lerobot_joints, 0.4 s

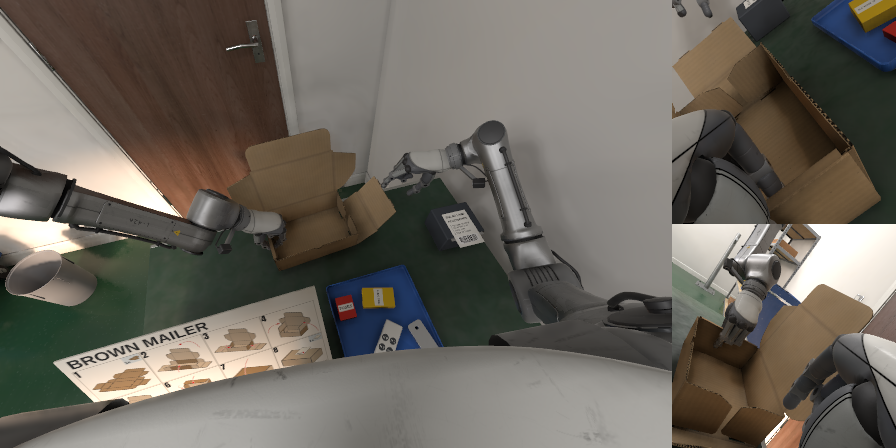R joints 18 31 3 98 90 -88 -59, 573 -256 156, 6 41 -91, 17 89 42, 47, tips 11 7 134, 16 93 136, 6 47 80, -11 44 72. L joints 73 49 -123 104 14 -5 53, 510 109 43, 0 3 -100, -19 98 2, 3, tips 15 -31 134, 19 -51 132, 7 -49 63, -11 -46 60. Torso joints 823. Base. Head -9 57. Camera 122 -10 728, 53 -8 -84, -15 -99 0
{"right_j1.pos": 17.6, "right_j2.pos": 30.8, "right_j3.pos": 3.2, "right_j4.pos": 97.9, "right_j5.pos": 89.9, "right_j6.pos": -88.4, "right_j7.pos": -59.2, "right_grip.pos": 45, "right_thumb_x.pos": 11.4, "right_thumb_y.pos": 6.7, "right_thumb_z.pos": 134.0, "right_index_x.pos": 16.1, "right_index_y.pos": 93.4, "right_index_z.pos": 135.6, "right_middle_x.pos": 6.4, "right_middle_y.pos": 46.8, "right_middle_z.pos": 80.5, "right_ring_x.pos": -11.1, "right_ring_y.pos": 43.7, "right_ring_z.pos": 71.6, "left_j1.pos": 72.8, "left_j2.pos": 48.6, "left_j3.pos": -122.5, "left_j4.pos": 103.9, "left_j5.pos": 14.1, "left_j6.pos": -4.7, "left_j7.pos": 52.9, "left_grip.pos": 3, "left_thumb_x.pos": 15.3, "left_thumb_y.pos": -30.9, "left_thumb_z.pos": 134.3, "left_index_x.pos": 19.0, "left_index_y.pos": -51.4, "left_index_z.pos": 131.8, "left_middle_x.pos": 7.4, "left_middle_y.pos": -48.9, "left_middle_z.pos": 63.4, "left_ring_x.pos": -11.0, "left_ring_y.pos": -46.1, "left_ring_z.pos": 60.4, "t1.pos": 823.3, "forward.pos": 0.0, "left.pos": 0.0, "turn_left.pos": 0.0, "pan.pos": -8.6, "tilt.pos": 57.4}

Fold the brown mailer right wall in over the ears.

{"right_j1.pos": 14.5, "right_j2.pos": 30.7, "right_j3.pos": 3.5, "right_j4.pos": 92.4, "right_j5.pos": 85.5, "right_j6.pos": -83.4, "right_j7.pos": -64.7, "right_grip.pos": 44, "right_thumb_x.pos": 11.5, "right_thumb_y.pos": 7.4, "right_thumb_z.pos": 134.1, "right_index_x.pos": 16.2, "right_index_y.pos": 93.6, "right_index_z.pos": 135.6, "right_middle_x.pos": 6.4, "right_middle_y.pos": 46.8, "right_middle_z.pos": 79.6, "right_ring_x.pos": -10.1, "right_ring_y.pos": 43.7, "right_ring_z.pos": 71.7, "left_j1.pos": 71.4, "left_j2.pos": 48.2, "left_j3.pos": -121.8, "left_j4.pos": 102.5, "left_j5.pos": 13.9, "left_j6.pos": -3.8, "left_j7.pos": 52.5, "left_grip.pos": 0, "left_thumb_x.pos": 17.2, "left_thumb_y.pos": -50.6, "left_thumb_z.pos": 128.5, "left_index_x.pos": 20.0, "left_index_y.pos": -45.3, "left_index_z.pos": 129.0, "left_middle_x.pos": 7.3, "left_middle_y.pos": -48.5, "left_middle_z.pos": 67.8, "left_ring_x.pos": -11.0, "left_ring_y.pos": -46.2, "left_ring_z.pos": 61.0, "t1.pos": 822.6, "forward.pos": 0.0, "left.pos": 0.0, "turn_left.pos": 0.0, "pan.pos": -8.7, "tilt.pos": 57.3}
